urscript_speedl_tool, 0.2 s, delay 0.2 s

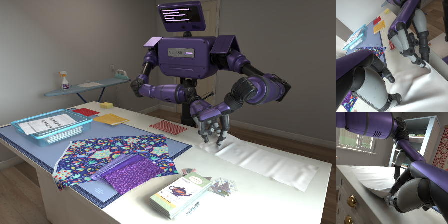R 284 549 1258, 41 79 -46, -10 -46 -88, 0, tips 27 82 214, 28 106 217, 12 79 110, -17 75 98, -39 73 89. L 230 538 1114, 0 100 -1, 85 0 -52, 24, tips 26 -46 217, 28 -117 219, 9 -76 131, -17 -70 116, -37 -68 105. Camera 591, -1 32 95, 100 2 0

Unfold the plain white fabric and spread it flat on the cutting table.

speedl(in_tool([0.000, 0.000, 0.000, 0.00, 0.00, 0.00]), a=5) # right
rq_move(255) # right
set_thumb([0.000, 0.000, 0.000]) # right
set_index([0.000, 0.000, 0.000]) # right
set_middle([0.000, 0.000, 0.000]) # right
set_ring([0.000, 0.000, 0.000]) # right
set_little([0.000, 0.000, 0.000]) # right
speedl(in_tool([0.001, -0.001, 0.007, 0.00, 0.00, 0.00]), a=5) # left
rq_move(218) # left
set_thumb([0.000, 0.000, 0.000]) # left
set_index([0.000, 0.000, 0.000]) # left
set_middle([0.000, 0.000, 0.000]) # left
set_ring([0.000, 0.000, 0.000]) # left
set_little([0.000, 0.000, 0.000]) # left
